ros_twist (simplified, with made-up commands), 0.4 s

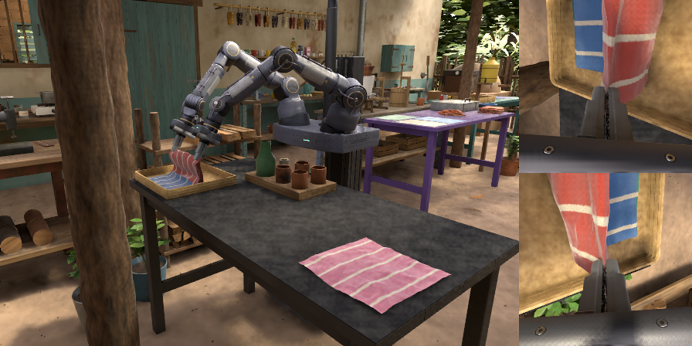R 664 -267 127, 50 -1 -87, 87 -1 50, 2. L 667 -61 127, 50 -1 -87, -87 1 -50, 2. Base. Camera 1392 1243 480, -60 -75 -27, -78 63 -1

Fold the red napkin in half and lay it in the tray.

right_twist: {linear: {x: -0.057, y: 0.001, z: -0.037}, angular: {x: 0.00, y: 0.00, z: 0.00}}
right_gripper: {position: 0.000}
left_twist: {linear: {x: -0.058, y: 0.000, z: -0.037}, angular: {x: 0.00, y: 0.00, z: 0.00}}
left_gripper: {position: 0.000}
cmd_vel: {linear: {x: 0.000, y: 0.000}, angular: {z: 0.000}}
